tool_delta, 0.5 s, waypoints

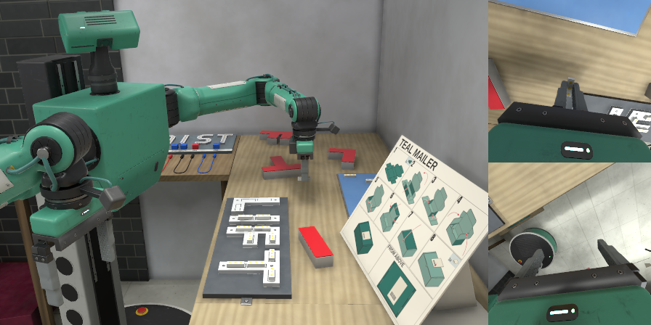R -260 384 603, 0 100 0, -36 0 -93, 110. L 163 525 1321, 1 100 1, -8 1 -100, 11. Base. Camera 606, -1 34 94, 100 4 0

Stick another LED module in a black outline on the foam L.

R500500500500500500500 L392540512500499502496 B500500500
